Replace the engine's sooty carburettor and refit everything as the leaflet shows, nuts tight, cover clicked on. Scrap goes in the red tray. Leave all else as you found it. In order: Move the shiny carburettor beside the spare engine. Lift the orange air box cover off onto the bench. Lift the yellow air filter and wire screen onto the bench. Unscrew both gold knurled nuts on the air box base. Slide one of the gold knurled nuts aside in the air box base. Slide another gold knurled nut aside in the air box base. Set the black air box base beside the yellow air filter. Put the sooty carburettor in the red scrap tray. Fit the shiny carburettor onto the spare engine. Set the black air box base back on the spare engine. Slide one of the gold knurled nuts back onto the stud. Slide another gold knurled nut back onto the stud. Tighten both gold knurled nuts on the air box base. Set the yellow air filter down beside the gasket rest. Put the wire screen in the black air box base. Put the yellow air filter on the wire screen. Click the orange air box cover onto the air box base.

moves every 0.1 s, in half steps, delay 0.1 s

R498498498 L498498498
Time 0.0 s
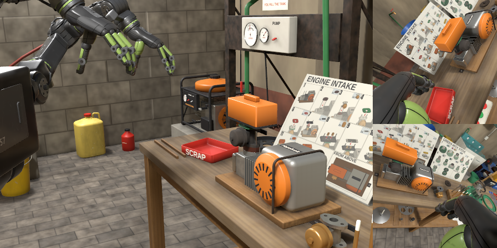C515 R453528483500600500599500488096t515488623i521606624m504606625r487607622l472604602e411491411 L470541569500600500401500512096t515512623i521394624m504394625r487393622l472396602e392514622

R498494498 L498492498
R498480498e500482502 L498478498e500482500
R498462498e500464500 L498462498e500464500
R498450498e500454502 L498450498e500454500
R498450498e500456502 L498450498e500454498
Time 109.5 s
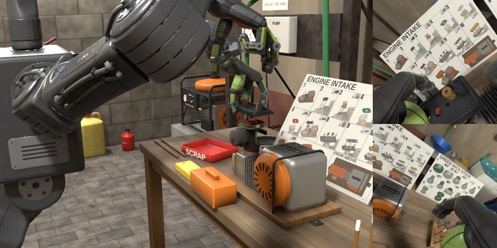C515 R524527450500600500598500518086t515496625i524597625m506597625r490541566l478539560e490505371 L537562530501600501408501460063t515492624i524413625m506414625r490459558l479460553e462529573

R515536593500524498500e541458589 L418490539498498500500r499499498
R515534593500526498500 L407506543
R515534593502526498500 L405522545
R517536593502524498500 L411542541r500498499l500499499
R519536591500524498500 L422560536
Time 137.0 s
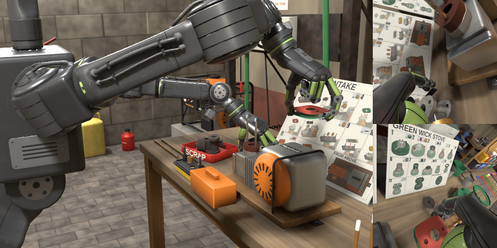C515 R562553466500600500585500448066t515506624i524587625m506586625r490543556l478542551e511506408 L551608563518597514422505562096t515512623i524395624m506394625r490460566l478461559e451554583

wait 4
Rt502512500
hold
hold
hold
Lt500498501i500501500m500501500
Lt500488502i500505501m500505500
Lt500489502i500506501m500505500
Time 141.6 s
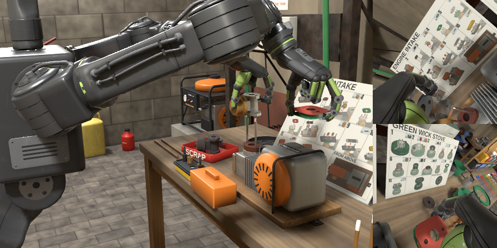C515 R562553466500600500585500448066t516506624i524587625m506586625r490543556l478542551e511506408 L539557522496597523407505463083t515502625i524404626m507404625r489457556l478458551e468516560

hold
hold
hold
L496498502500498502500
L496500502500498504500
L498502502500498504500
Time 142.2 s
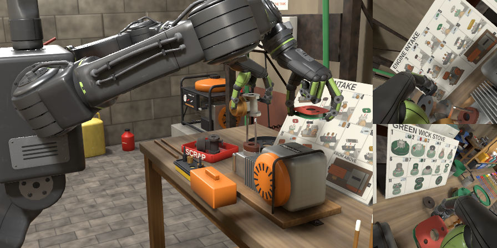C515 R562553466500600500585500448066t516506624i524587625m506586625r490543556l478542551e511506408 L539558523495597523408504462083t516502625i524404626m506404625r489457556l478458551e468516560

L498502502500498504500
L496504502
L496504502
Rt499512500 L496504502
L496504500
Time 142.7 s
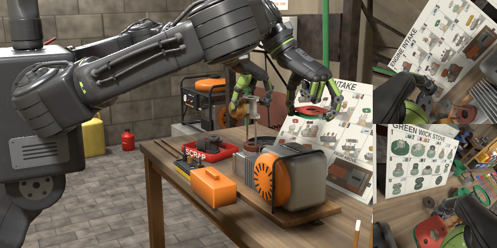C515 R562553466500600500585500448066t516506624i524587625m506586625r490543556l478542551e511506408 L539559523492597523408502461083t516502625i524404626m506404625r489457556l478458551e468517560

L498506500
L498508500
L496508502
L496508502t501457496i499520501
L496508502
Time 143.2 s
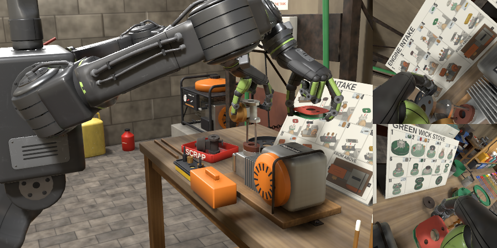C515 R562553466500600500585500448066t515506624i524587625m506586625r490543556l478542551e511506408 L539562523492597523408502461083t516502625i524404626m506404625r489457556l478458551e469518560

Rt502512500 L496508502
L498508502
L498508500
L496508500
L496508502
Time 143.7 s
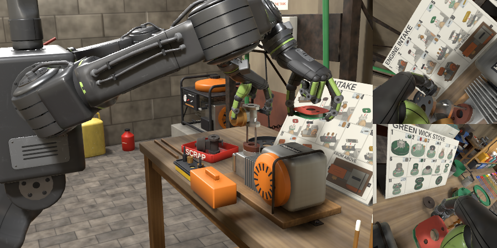C515 R562553466500600500585500448066t516506624i524587625m506586625r490543556l478542551e511506408 L539565523492597523408502461083t516502625i524404626m506404625r489457556l478458551e469520560

L496508502
L496508502
L496508502
L498508502
L498508500t500458496
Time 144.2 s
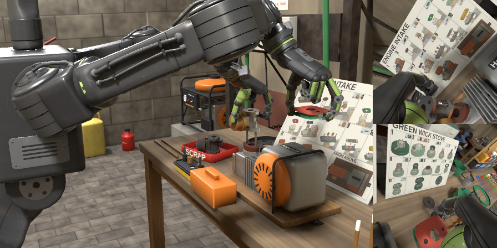C515 R562553466500600500585500448066t516506624i524587625m506586625r490543556l478542551e511506408 L539568523492597523408502461083t516502625i524404626m506404625r489457556l478458551e469522561

L496508500
L496506500
L496506502
L496508502
L496510502
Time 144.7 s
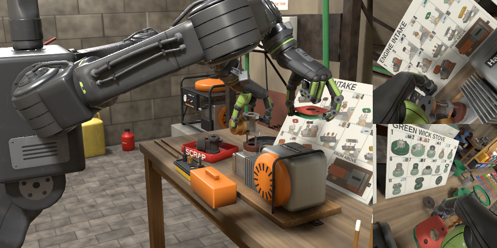C515 R562553466500600500585500448066t516506624i524587625m506586625r490543556l478542551e511506408 L539571523493597523408502461083t516502625i524404626m506404625r489457556l478458551e469524561

L496492502
L496486502
hold
Rt500512500
hold
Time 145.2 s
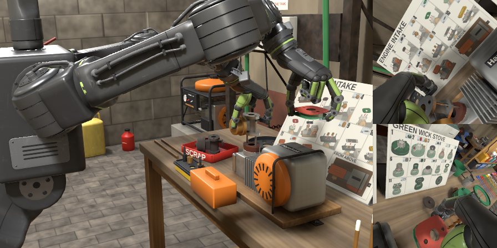C515 R562553466500600500585500448066t516506624i524587625m506586625r490543556l478542551e511506408 L539571523492597523408502461083t516502625i524404626m507404625r489457556l478458551e469524561

hold
L496498502
L496502502
L496508504
L496510504500498500500
L496508502
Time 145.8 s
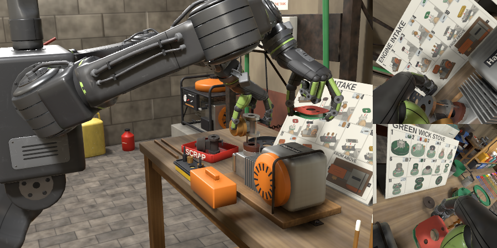C515 R562553466500600500585500448066t516506624i524587625m506586625r490543556l478542551e511506408 L539572523492597523408502461083t516502625i524404626m507404625r489457556l478458551e469524561

L496508502
L496510502
L496510502
L496510502
L496510502
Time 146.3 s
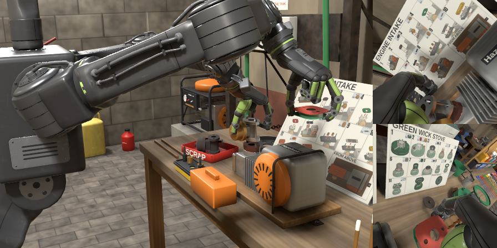C515 R562553466500600500585500448066t516506624i524587625m506586625r490543556l478542551e511506408 L539575523492597523408502460083t516502625i524404626m507404625r489457556l478458551e470526561

L496508502
L496508502
L496508502
L496508502
L496504502
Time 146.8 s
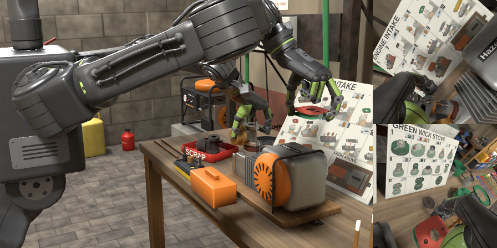C515 R562553466500600500585500448066t516506624i524587625m506586625r490543556l478542551e511506408 L539579523492597523408502460083t516502625i524404626m507404625r489457556l478458551e470528561

L496500502
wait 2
Lt501474500i499512501m499513499
Lt500496500i500502500m500502500
Lt500502500i500498500m500498500
L494494502t500503500i500496500m500497500
L496478502t500507499i500496500m500491500r500501501l500501501
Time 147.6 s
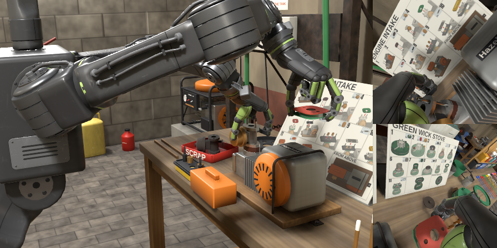C515 R562553466500600500585500448066t516506624i524587625m506586625r490543556l478542551e511506408 L539579523492597523408502460086t515504624i524402625m507403625r489457556l478458551e470528561

L498460502t500508499i499494499m500490500
L498442502m500493500r500502506l501502505
R496498504 L496434502m500499500r500501504l501501504e494464500
R491498520 L496440504r500501507e494468500
R482500541 L490456507498500500500l501501503e492478508
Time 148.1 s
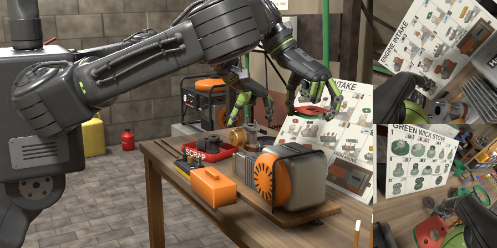C515 R562553467500600500585500448066t516506624i524587625m506586625r490543556l478542551e511506408 L539568523492597523408502460096t515512623i524394624m507392625r490459560l478460555e469522561

R474504567 L473474516496500498500r500501504
R469506584 L454486529492500498500r500500502l501501503
R464510594 L435498542488500497500
R462510596 L423504552488498495500r500500501
R462512596 L415512553486498495500l500499501
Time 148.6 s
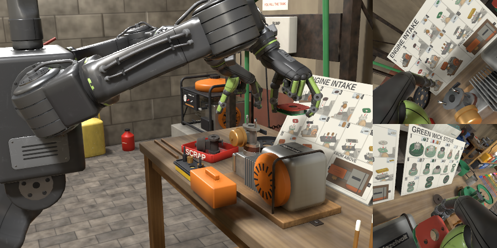C515 R556555485500600500585500448066t516506624i524587625m506586625r490543556l478542551e513506424 L530562529494598517408502460096t515512623i523394624m507393625r490459566l479462559e462520571

R462512596 L415520551486500495500e425522582
R462512596 L419534549486500495500e419526575
R464514594 L423548546488500497500
R467514590 L434562538490500497500
R467512584 L446574531490500497500
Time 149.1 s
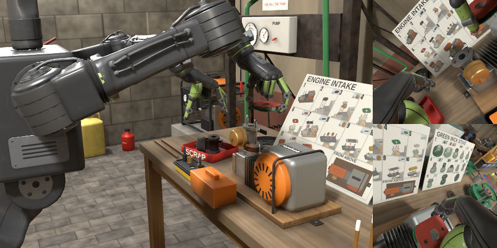C515 R546559511500600500585500448066t516506624i524587625m506586625r490543556l478542551e509508449 L508570543500600506409502459096t515512623i523394624m507393625r490460566l479461560e442527592

R472510568e476536571 L463578520
R481512547e481532551 L475576511496500500500
R491522521e488520527 L488562501
R496526504e499518510 L494544498
R498516496 L498522496
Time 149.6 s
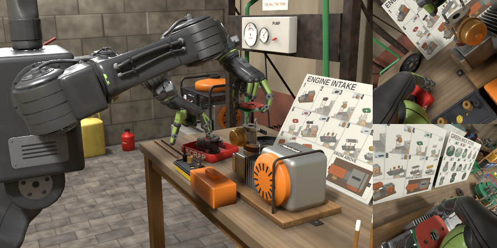C515 R540564529500600500585500448066t516506624i524587625m506586625r490543556l478542551e504515465 L499590548502600500409502459096t515512623i523394624m507393625r490460566l479461560e430539599

R500504496
R498498498
hold
hold
hold
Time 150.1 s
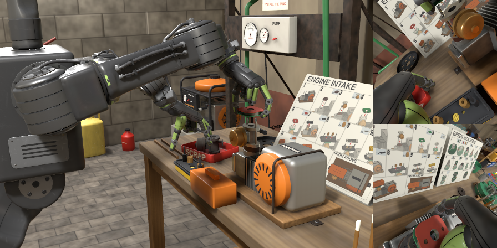C515 R540567529500600500585500448066t516506624i524587625m506586625r490543556l478542551e504516465 L499594548502600500409501459096t515512623i523394624m507393625r490460566l479461560e429540599

R500498494
R500498492 L500496494
hold
hold
hold
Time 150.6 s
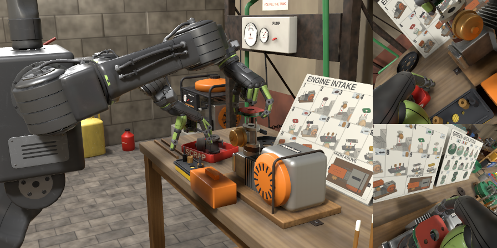C515 R540567528500600500585500448066t516506624i524587625m506586625r490543556l478542551e504516465 L499593548502600500409501459096t515512623i523394624m507393625r490460566l479461560e430540599

R500500496
R500502496 L500498498
R500504496
R500504496
R500504496
R498502496
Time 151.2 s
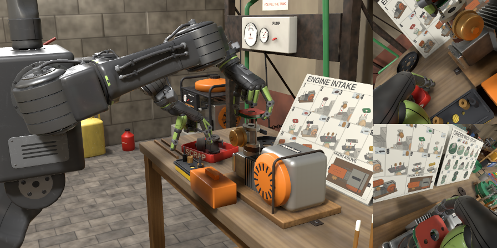C515 R540568528500600500585500448066t516506624i524587625m506586625r490543556l478542551e505517465 L499593548502600500409501459096t515512623i523394624m507393625r490460566l479461560e430540599

R498502496
R498502498
hold
hold
R498498496
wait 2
R498502496
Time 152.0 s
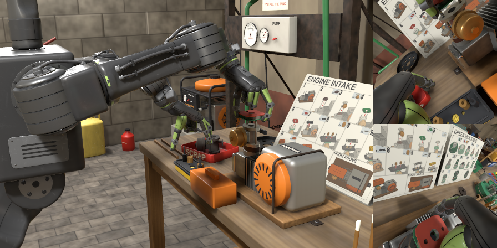C515 R540569528500600500585500448066t516506624i524587625m506586625r490543556l478542551e505517465 L499593548502600500409501459096t515512623i523394624m507393625r490460566l479461560e430540599

R498504496
Re502512504
hold
hold
hold
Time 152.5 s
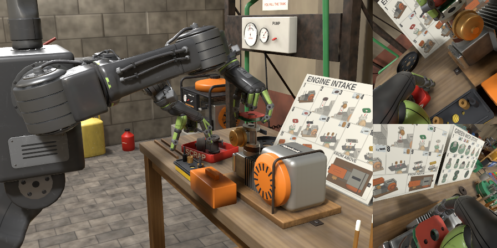C515 R540570528500600500585500448066t516506624i524587625m506586625r490543556l478542551e505519465 L499593548502600500409501459096t515512623i523394624m507393625r490460566l479461560e430540599

R498502498
R498504498
R498506498
R498504496
hold
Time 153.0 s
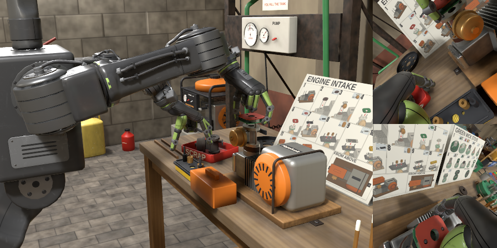C515 R540572528500600500585500448066t516506624i524587625m506586625r490543556l478542551e505519465 L499593548502600500409501459096t515512623i523394624m507393625r490460566l479461560e430540599

Rt499512500
R498498498
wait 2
R498504496
R498508496
R498510496
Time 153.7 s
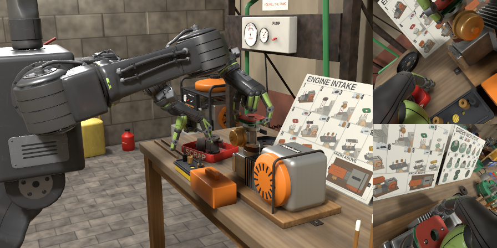C515 R540572528500600500585500448066t515506624i524587625m506586625r490543556l478542551e505520465 L499593548502600500409501459096t515512623i523394624m507393625r490460566l479461560e430540599

R498508498
R498508498
R498506496t501512500
R498502496
hold
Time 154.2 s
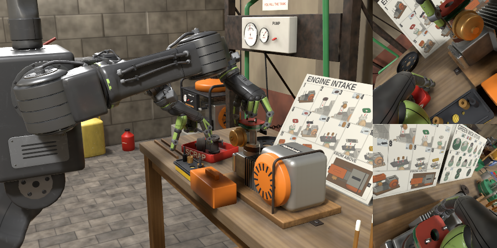C515 R540575528500600500585500448066t515506624i524587625m506586625r490543556l478542551e506521465 L499593548502600500409501459096t515512623i523394624m507393625r490460566l479461560e430540599

hold
Rt501506500i499497500m500497499 L498516498t500488501i500512501m500512500
R498496498t499500500i500499500m500499500 L498534496t500496501i500502500m499502500
Rt500498500i500502500m500502500 L498548496500498500500i500503500m500503500
R498492496t500496500i500504500m500504500 L500552496t500497500i500504500m500505500e506522494
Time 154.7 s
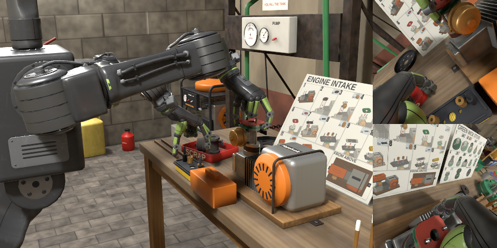C515 R540575528500600500585500448068t515504624i524587625m506586625r490543556l478542551e506521465 L499599548501600500409501459092t515506624i523400625m506399625r490460566l479461560e430542599

R498476496t500490500i500512500m500512500r500499502l500499501 L498546496m500505500
R498458496t500487499i499514500m500515500r500498504l501497503 L498534496t500495500m500505500
R498446498t500491499r500499503l500499503 L498526498
R500444494i499503500m500505500r500499507l501499505 L498518498t500493501i500504500m500504500r500500498l500500498
R505458478 L498510498t500499500i501500500m500501500r501500500l501500500
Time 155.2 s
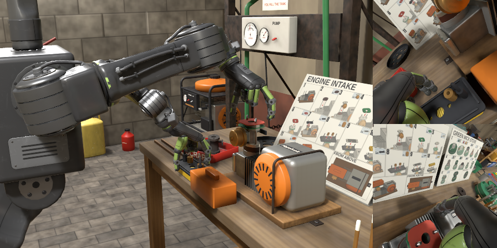C515 R540566528500600500585500448096t515491624i524603625m506602625r490541560l478540554e505518465 L499609548501600500409501458081t515502624i523406625m506405625r490460566l479461560e431548597

R512476459l501499504
R520484435r500500502 Li500498500r500500501l500500501
R527482417e526476425
R532482406l500500501e523470415
R532482400e517472411
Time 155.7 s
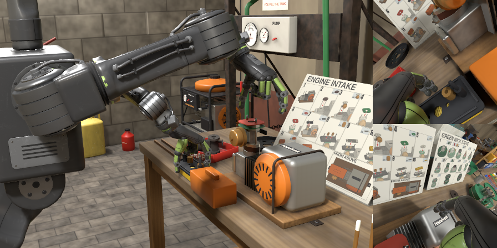C515 R546560513500600500585500448096t515491624i523602625m506603625r490541566l479539559e509512452 L499610548501600500409501458080t515501624i524406625m506406625r490460566l479461560e431549597

R532482398e509468410
R532482398e505476412
R534482398e503486412
R534484398
R532484404
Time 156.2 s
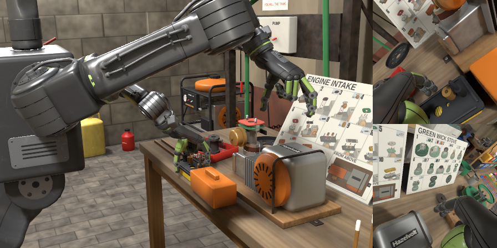C515 R556556485500600500585500448096t515491624i523602625m506603625r490541566l479539559e512505426 L499610548502600500409502458080t515501624i524406625m506406625r490460566l478461560e431549597

R527488411
R520490431
R515492451
R507496476
hold
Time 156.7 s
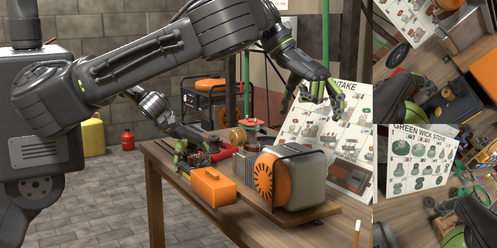C515 R562553466500600501585500448096t515491624i523603625m506603625r490541566l479539559e511505408 L499610547501600500409502458080t515501624i524406625m506406625r490460566l478461560e431549597

R498498500
hold
hold
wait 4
R496498502 Lt500495500i500510500m500510500
hold
